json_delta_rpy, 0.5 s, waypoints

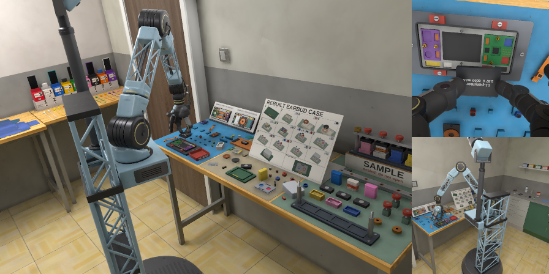R 444 446 84, 0 1 -100, -27 96 1, 40, tips 0 -33 176, 30 94 177, 0 31 178, -30 94 177. Camera -138 -1312 851, 34 85 -41, 90 -42 -12

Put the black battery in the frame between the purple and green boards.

{"arm": {"position": {"x": -33.1, "y": -40.7, "z": -23.1}, "rotation": {"roll": -1.0, "pitch": 0.3, "yaw": -1.9}, "grip": 0.17, "thumb": {"thumb_x": 0.0, "thumb_y": 5.1, "thumb_z": -1.2}, "index": {"index_x": 0.0, "index_y": 0.6, "index_z": -0.4}, "middle": {"middle_x": 0.0, "middle_y": -9.4, "middle_z": -2.6}, "ring": {"ring_x": 0.0, "ring_y": 0.6, "ring_z": -0.4}}}
